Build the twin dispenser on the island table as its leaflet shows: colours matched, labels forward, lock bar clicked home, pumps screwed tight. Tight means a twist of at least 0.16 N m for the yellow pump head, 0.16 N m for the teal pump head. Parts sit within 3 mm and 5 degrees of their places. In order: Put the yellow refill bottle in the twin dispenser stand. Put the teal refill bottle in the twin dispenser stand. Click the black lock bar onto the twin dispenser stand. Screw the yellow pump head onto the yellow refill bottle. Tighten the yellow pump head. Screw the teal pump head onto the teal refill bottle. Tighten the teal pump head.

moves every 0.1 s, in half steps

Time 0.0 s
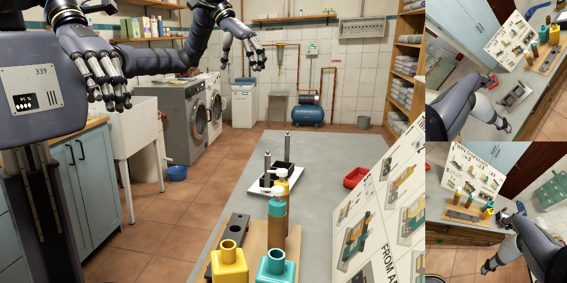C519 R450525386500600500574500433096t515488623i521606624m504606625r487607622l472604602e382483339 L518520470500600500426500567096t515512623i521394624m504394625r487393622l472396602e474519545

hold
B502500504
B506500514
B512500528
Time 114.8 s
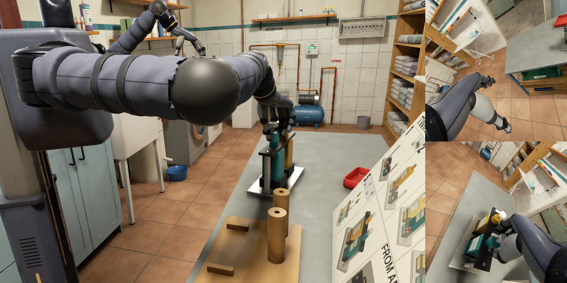C519 R538565447507600500560496580025t514527624i521566625m504568626r487562621l472564610e496517351 L475520572500600500402500480096t515512623i521394624m504394625r487393622l472396602e388519582

R504502499
R504502501
R502500501499500502500
R502500500499500504500t501510498m500495498
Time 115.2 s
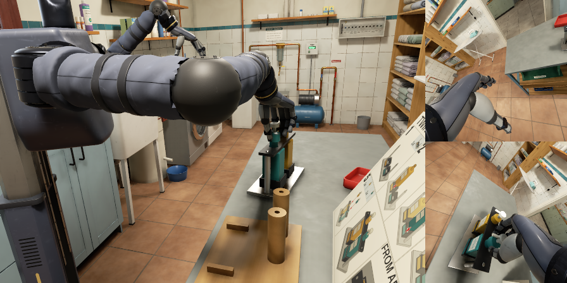C519 R538565447505600499560497580025t514527624i521566625m504568626r487562621l472564610e497517351 L475520573500600500402500480096t515512623i521394624m504394625r487393622l472396602e388519582

R502502500499500506500
R502504500499500506500
R500504500499500504500
R498504500499500504500
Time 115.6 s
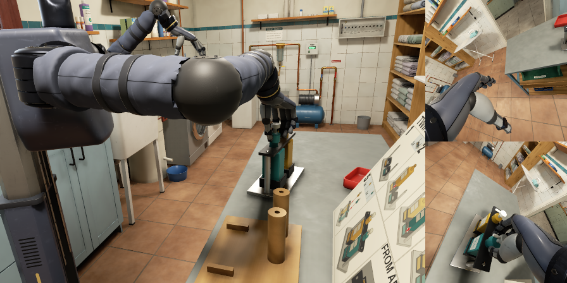C519 R538565447502600499560500580025t514527624i521566625m504568626r487562621l472564610e497517352 L475520572500600500402500480096t515512623i521394624m504394625r487393622l472396602e388519582

hold
hold
hold
R501500498500500502500
R502498500503500505500
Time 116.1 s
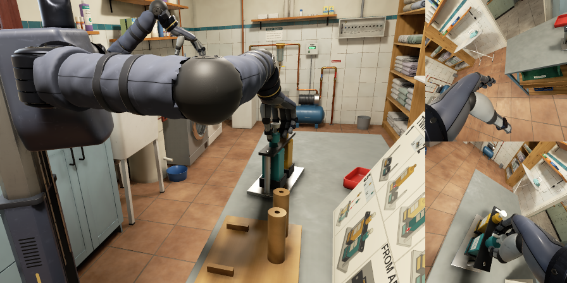C519 R538565447500600499560501580025t514527624i521566625m504568626r487562621l472564610e497517352 L475520573500600500402500480096t515512623i521394624m504394625r487393622l472396602e388519582

R500498500
R498498500500500502500
R498498500500500502500
R498498500
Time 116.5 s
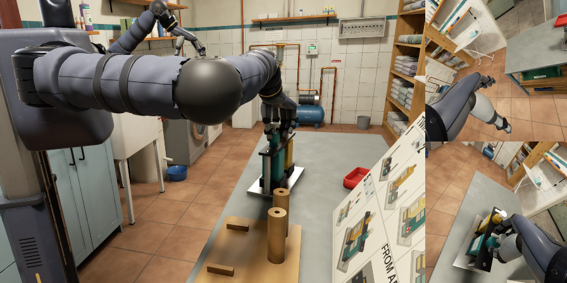C519 R538565447497600501560501580025t514527624i521566625m504568626r487562621l472564610e497517352 L475520573500600500402500480096t515512623i521394624m504394625r487393622l472396602e388519582

R498500500500500498500
R498502500499500496500
R498504500497500497500
R498504500497500497500
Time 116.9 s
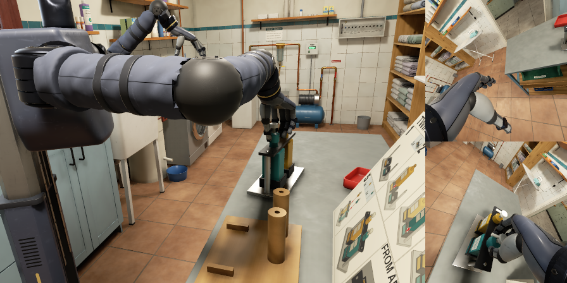C519 R538566447500600499560501580025t514527624i521566625m504568626r487562621l472564610e497517352 L475520572500600500402500480096t515512623i521394624m504394625r487393622l472396602e388519582

R500502500499500496500
R500504500t502510498
R500502498500500498500
hold
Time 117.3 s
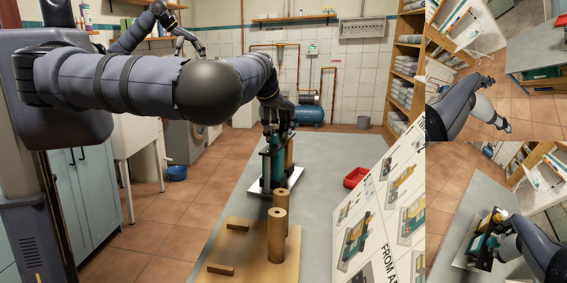C519 R538566447502600499560500580025t515527624i521567625m504568625r487562621l472564610e497518352 L475520572500600500402500480096t515512623i521394624m504394625r487393622l472396602e388519582

hold
R500500500
hold
R500504500500498502500
R500508500501496504500
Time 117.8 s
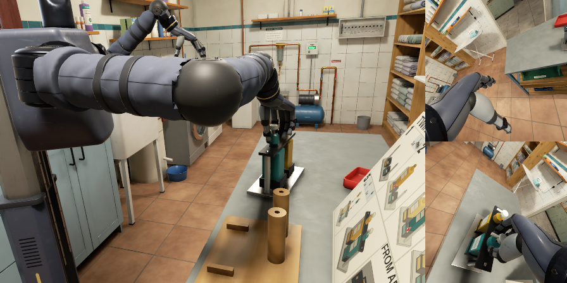C519 R538567447501600499559501580025t516527624i521567625m504568625r487562621l472564610e497518352 L475520573500600500402500480096t515512623i521394624m504394625r487393622l472396602e388519582

R500508500500496502500
R501506498
R500502498500502500500
R500500500500510500500t499509497
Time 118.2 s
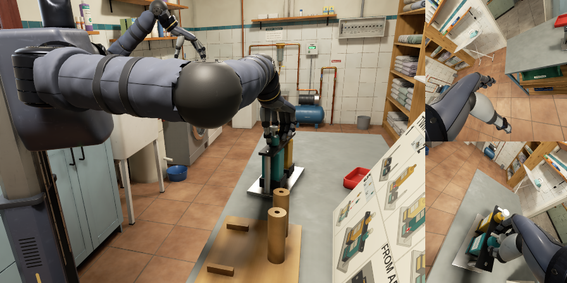C519 R538567447500600499560501580025t515527624i521567625m504568625r487562621l472564610e497518352 L475520573500600500402500480096t515512623i521394624m504394625r487393622l472396602e388519582

R500500502500542500500
R499500502500574500500
R499500502500592500500
R501502504500602500500t502510498
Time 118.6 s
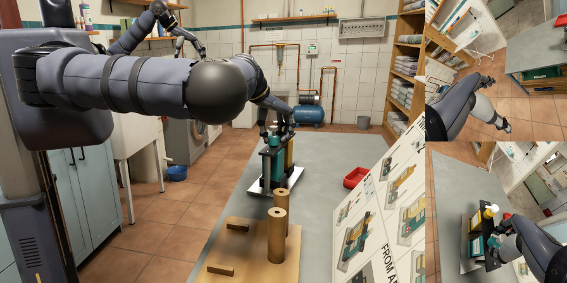C519 R538568448499600500593501536025t513527623i521566625m504568625r487562621l472564610e499519357 L475520572500600500402500480096t515512623i521394624m504394625r487393622l472396602e388519582

R501500504500606500500
R503500503498608500500
R503502503498608500500e523506604
R500502502498608500500e518474601
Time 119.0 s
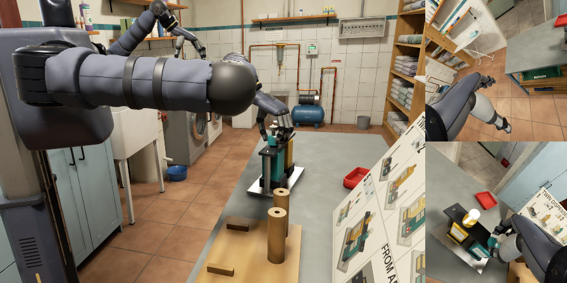C519 R539568448499600501590501456025t514527624i521566625m504568625r487562621l472564610e505521376 L475520572500600500402500480096t515512623i521394624m504394625r487393622l472396602e388519582

R500500500498580500500e511460571
R498500500498536500500
R498500500
Rt503509498m500494498
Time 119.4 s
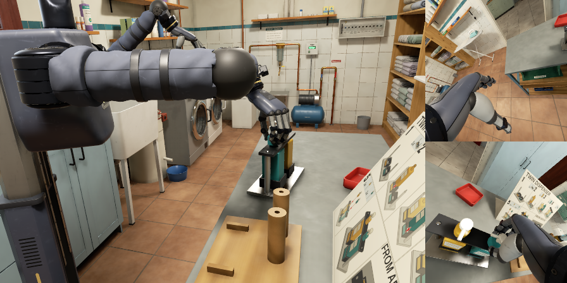C519 R539568448500600500576500435025t514528624i521567625m504568625r487562621l472564610e506516385 L475520572500600500402500480096t515512623i521394624m504394625r487393622l472396602e388519582

Rt503508498
R499500502500498500500t501504499i500498499m500497499
R499500502500496500500t499500500i500501500m500501500e501486498
R498500500500494500500t499498500i500501500m500502500r500502500l500502500e501482496
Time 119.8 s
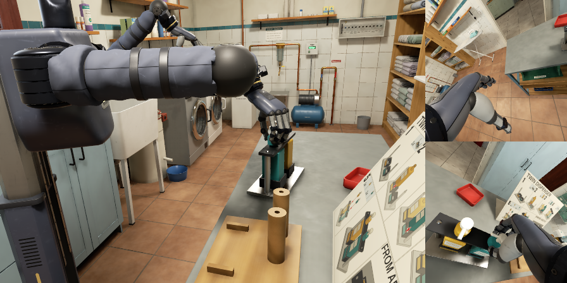C519 R539568448500600500577500436027t515527624i521568625m504569625r487562621l472564610e506515385 L475520572500600500402500480096t515512623i521394624m504394625r487393622l472396602e388519582

R500500500500494500500t499497500i500502500m500503500r500504500l500504500e500482498
R500500500500494502500t499496500i500503500m500504500r500505500l500505500e500480498
R500500500500494502500t500491500i500509500m500508500r500514500l500512500e500484498
R500500498500468500500l500513500e496472476
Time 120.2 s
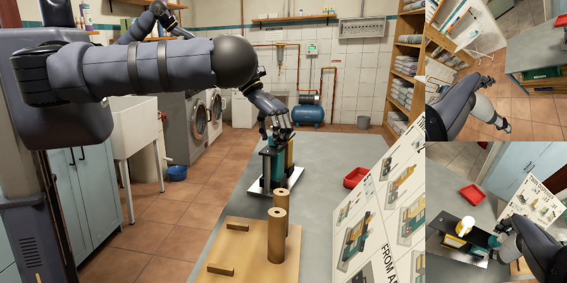C519 R539568449499600500582501442039t514521624i521574626m504576625r487572621l472573610e506511385 L475520573500600500402500480096t515512623i521394624m504394625r487393622l472396602e388519582

R498500499500426500500
R497498497500400500500t501497501r500504500
R497498495502394500500
R497498495502394500500t501499500
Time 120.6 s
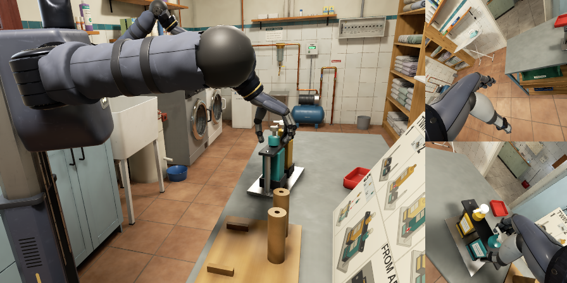C519 R538568448499600499599501512047t515516625i521578626m504578625r487578621l472580610e503508368 L475520572500600500402500480096t515512623i521394624m504394625r487393622l472396602e388519582

R497500497502396500500
R500500498502404500500e475500438
R500498500502416500500e480472460
R501498498502424500500e488460482
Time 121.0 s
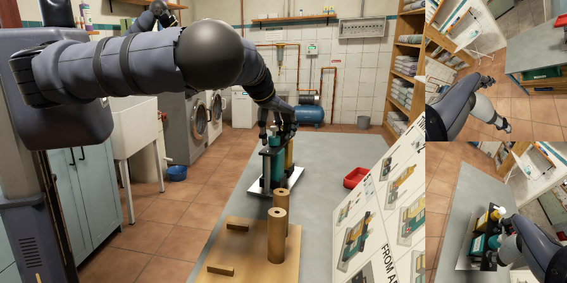C519 R538568448500600499569501573047t515516624i521578626m504578625r487579621l472580610e498506355 L475520572500600500402500480096t515512623i521394624m504394625r487393622l472396602e388519582

R501498498502430500500
R504496499502432500500
R503500497500434502500e506520507
R503500497500430500500
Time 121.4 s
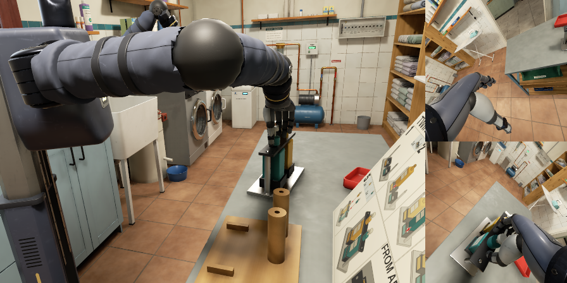C519 R538567447500600499524501597047t515516624i521578626m504578625r487579621l472580610e498506354 L475520572500600500402500480096t515512623i521394624m504394625r487393622l472396602e388519582

R500500500502422500500
R500500500500416500500
R501500498500406500500e526526564
R501500498500398500500
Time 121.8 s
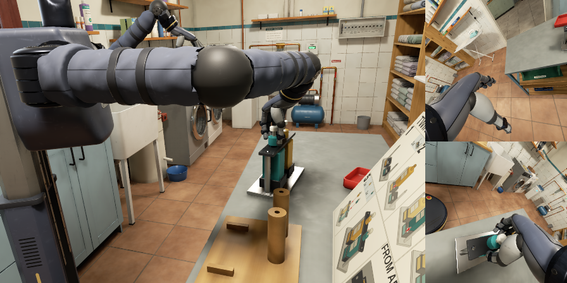C519 R538568447500600500458500591047t515516624i521578626m504578625r487579621l472580610e502514363 L475520572500600500402500480096t515512623i521394624m504394625r487393622l472396602e388519582

R502500500500394500500
R500500502498392500500e523504620
R500500500498392500500
R502498500498394499500
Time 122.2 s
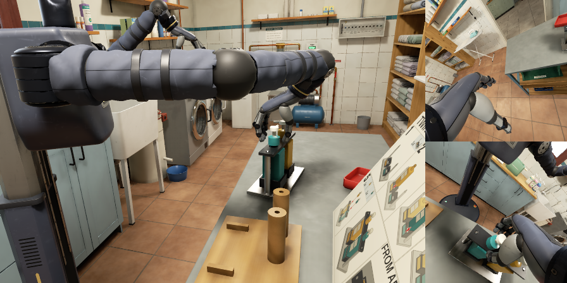C519 R539567447500600501405499532047t515516624i521578626m504578625r487579621l472580610e507516387 L475520573500600500402500480096t515512623i521394624m504394625r487393622l472396602e388519582

R502500500498428499500e499486582
R500500498498472499500
R501500496
hold
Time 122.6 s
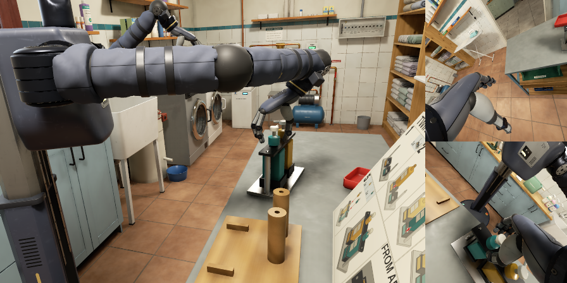C519 R539567447500600501400500510047t515516624i521578626m504578625r487579621l472580610e506515397 L475520572500600500402500480096t515512623i521394624m504394625r487393622l472396602e388519582

Rt500502500i500497500m500497500r500498500l500499500
R500500502498498500500t500511500i500489500m500489500r500489500l500491500
R500500502498496500500t500512500i500488500m500488500r500488500l500489500
R500500500500494498500t500511500i500494500m500489500r500489500l500490500
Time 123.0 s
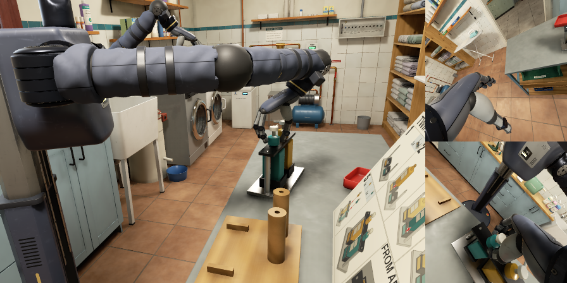C519 R539568447500600500400500508028t515525624i521568626m504568626r487568621l472571610e506515398 L475520573500600500402500480096t515512623i521394624m504394625r487393622l472396602e388519582

R500500498500494498500t500503500i500495500r500495500
R499498496500498500500t500500499i500497499m500500499r500495500l500494500
R500500498500504500500t500505499i500495499m501500499
R500500500500506500500t501509498
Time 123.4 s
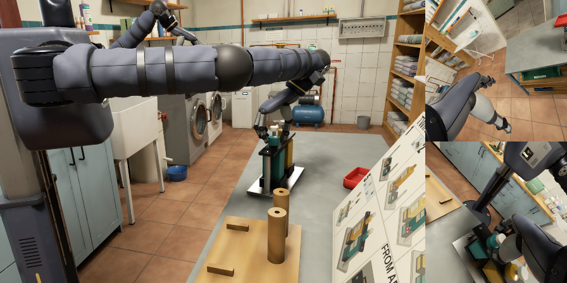C519 R539568447500600500400500508027t515525624i521566625m504567625r487562621l472565610e506514398 L475520573500600500402500480096t515512623i521394624m504394625r487393622l472396602e388519582

R500500500500508500500m500499499
R500500500500540500500t501509498i500494499m500496499r500498500l501498500
R498500500502578500500t501508498
R500500498502598500500t501509498i500492498e496504390
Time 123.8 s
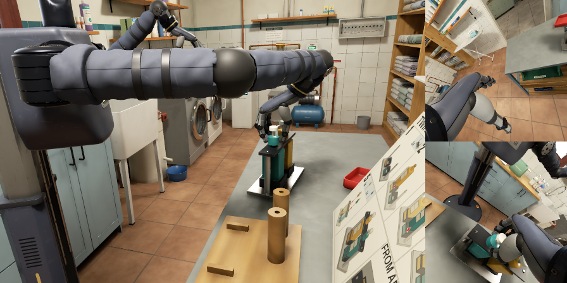C519 R539568447501600500411501546025t515526624i521566626m504566625r487561621l473563610e507516388 L475520573500600500402500480096t515512623i521394624m504394625r487393622l472396602e388519582

R500500498502604500500t502510498
R498500500502604500500t502512497i499492498m500496499
R499500502502604500500e476486399
R500500502502600500500
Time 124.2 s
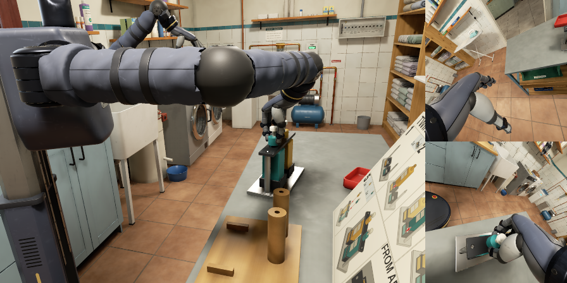C519 R539568447501600499469501595025t514526624i521566626m504566625r487560621l473562610e503514365 L475520572500600500402500480096t515512623i521394624m504394625r487393622l472396602e388519582

R500500502501594498500t503512497e474458434
R500500502501586498500
R500498500502574500500
R500498500502566500500e489450490
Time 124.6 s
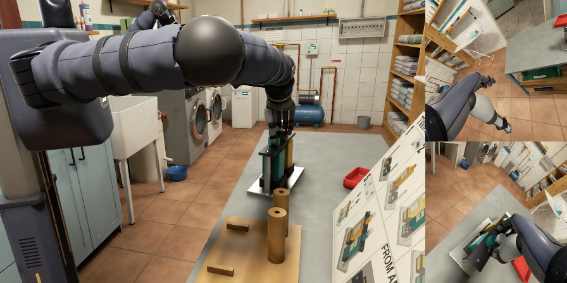C519 R539568447501600499530501595025t515526624i521566626m504566625r487560621l473562610e498505355 L475520572500600500402500480096t515512623i521394624m504394625r487393622l472396602e388519582

R500500502502564500500
R499500502500564500500e497470505
R500500500500564500500e502492508
R502500500500568500500
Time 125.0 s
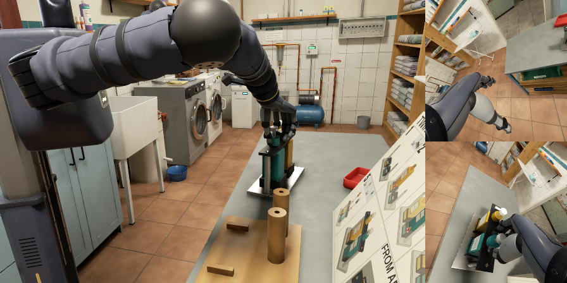C519 R539568447501600499571500571025t515526624i521566626m504566625r487560621l473562610e497499356 L475520573500600500402500480096t515512623i521394624m504394625r487393622l472396602e388519582

R502500501500578500500
R502500501500588498500
R502500501500594498500e523492569
R502500501500600500500
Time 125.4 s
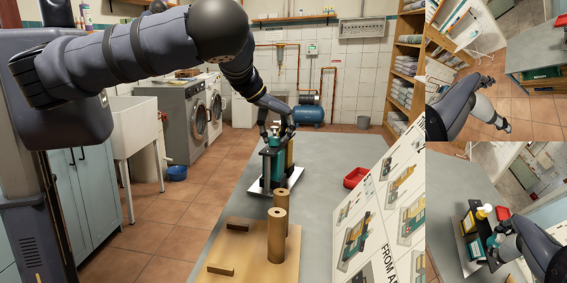C519 R539568447501600499599499511025t515526624i521566626m504566625r487560621l473562610e501498366 L475520572500600500402500480096t515512623i521394624m504394625r487393622l472396602e388519582

R502500500500604500500
R502500500500604500500e518504592
R501500498498604500500
R501500498498604500500e509516588
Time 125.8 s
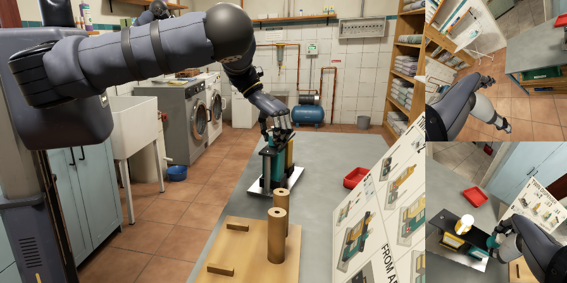C519 R539568447500600499578499438025t515526624i521566626m504565625r487560621l473562610e505499384 L475520573500600500402500480096t515512623i521394624m504394625r487393622l472396602e388519582

R501500498498604500500e502510584
R501502498498604500500e498512577
R499500496500604500500e494504571
R499500496500602502500e489492566
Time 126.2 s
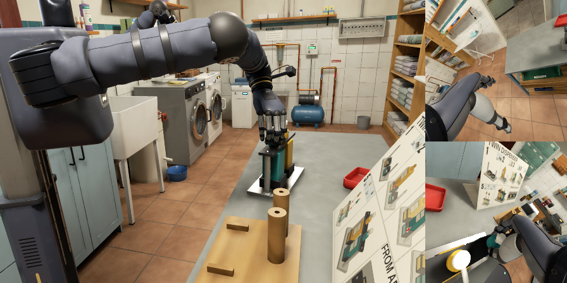C519 R539568447501600499512499401025t515526624i521565626m504565625r487560621l473562610e505501401 L475520573500600500402500480096t515512623i521394624m504394625r487393622l472396602e388519582

R500500498500570502500
R500498500500528502500
hold
hold
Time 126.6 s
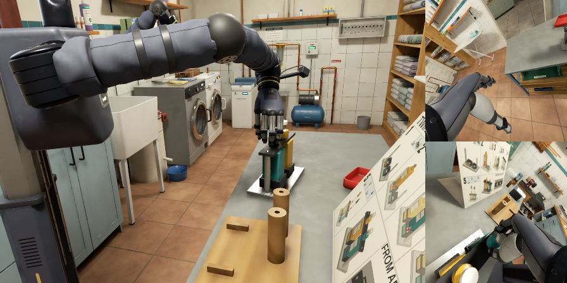C519 R539568447499600499490499400025t515526624i521565626m504565625r487560621l473562610e504501407 L475520573500600500402500480096t515512623i521394624m504394625r487393622l472396602e388519582

R500500498500498500500t503511498i499494498m500497499
R500500500500496500500t501504499i500497499m500499499
R500500500500494500500t500499500i500501500m500501500
R500500500500494500500t500498500i500502500m500502500r500502500l500502500
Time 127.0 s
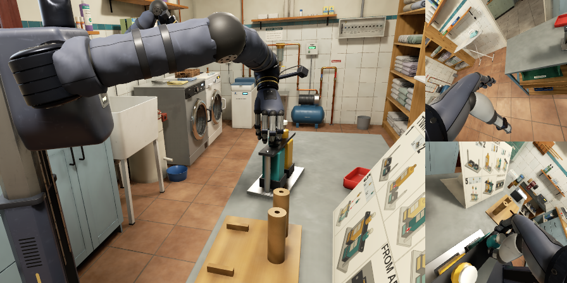C519 R539568447500600499494499400027t515524624i521567626m504566625r487560621l473562610e504501406 L475520573500600500402500480096t515512623i521394624m504394625r487393622l472396602e388519582

R500498498500494500500t500497500i500503500m500503500r500504500l500504500
R500500498500494500500t500496500i500504500m500504500r500505500l500505500
R500500500500494500500t500491500i500510500m500510500r500514500l500512500
R500500500500494500500t500493500r500515500l500513500
